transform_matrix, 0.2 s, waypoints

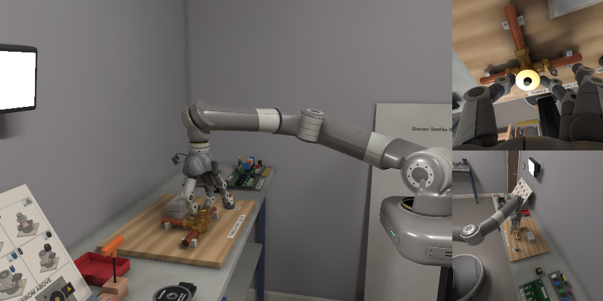R 703 -27 965, 0 0 -100, -40 -91 0, 45, tips 0 -35 176, 30 95 176, 0 33 178, -30 95 176. Base. Camera 443 1036 1379, 16 -96 -21, -99 -16 -1
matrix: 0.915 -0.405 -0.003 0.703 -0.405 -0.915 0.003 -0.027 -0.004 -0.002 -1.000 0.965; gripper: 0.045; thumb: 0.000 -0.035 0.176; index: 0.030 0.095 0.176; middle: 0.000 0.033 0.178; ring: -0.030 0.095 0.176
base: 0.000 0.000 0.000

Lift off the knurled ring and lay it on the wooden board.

matrix: 0.914 -0.406 -0.003 0.702 -0.406 -0.914 0.003 -0.027 -0.004 -0.002 -1.000 0.973; gripper: 0.030; thumb: 0.000 -0.015 0.170; middle: 0.000 0.004 0.168; ring: -0.030 0.094 0.176
base: 0.000 0.000 0.001
